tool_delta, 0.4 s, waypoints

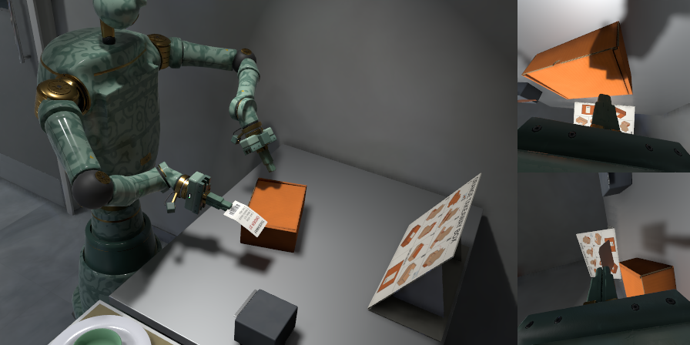R -41 822 1099, 91 17 -38, -16 99 6, 0. L 90 832 1332, 48 77 -42, 70 -4 71, 0. Base. Camera 980, 3 54 84, 100 -6 0

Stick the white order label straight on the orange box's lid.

R344500524500482497499 L443518536519537517501 B500500500
